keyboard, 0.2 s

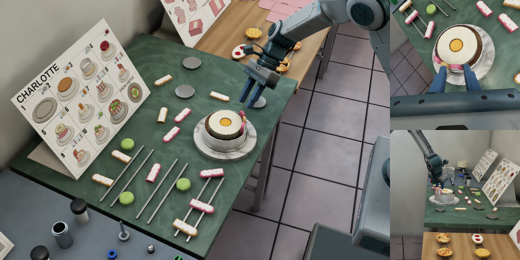R 152 945 980, -45 78 -44, -47 22 86, 31. Base. Camera 1065, 0 74 67, 100 1 0

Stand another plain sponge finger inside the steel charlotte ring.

> a2 f11 w24 i7 q5 l8
